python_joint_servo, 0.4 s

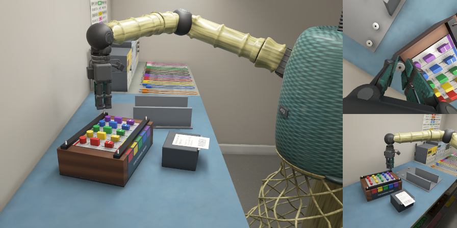R joints 108 30 75 86 -74 -86 -144, 835 -89 146, 0 0 -100, -29 96 0, 20. Torso joints 572. Base. Camera 708 902 511, -11 -92 -38, -99 10 4
arm.servo_j([1.884, 0.522, 1.311, 1.494, -1.293, -1.496, -2.510])
arm.gripper.move(0.020)
torso.move(0.572)
base.move(0.000, 0.000, 0.000)

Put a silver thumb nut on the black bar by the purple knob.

arm.servo_j([1.883, 0.524, 1.310, 1.495, -1.293, -1.495, -2.511])
arm.gripper.move(0.000)
base.move(0.000, 0.000, -0.001)
